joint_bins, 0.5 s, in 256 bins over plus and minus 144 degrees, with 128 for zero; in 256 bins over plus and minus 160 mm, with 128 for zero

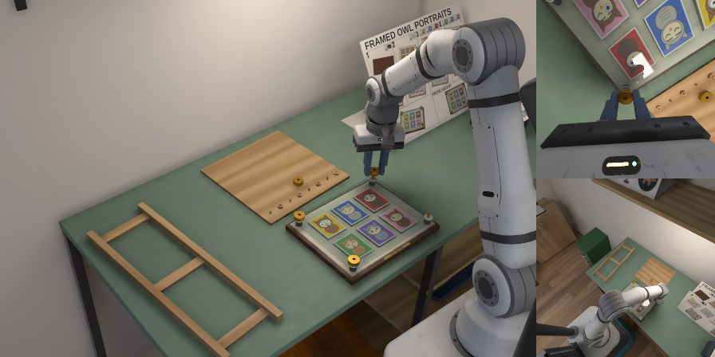R joints 15 25 110 0 45 -167, 533 -124 65, 0 0 -100, 47 88 0, 25. Torso joints 508. Base. Camera -319 810 1032, 63 -46 -63, -58 -81 0

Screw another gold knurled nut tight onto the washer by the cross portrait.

128 129 128 128 127 128 29 128 128 128 128
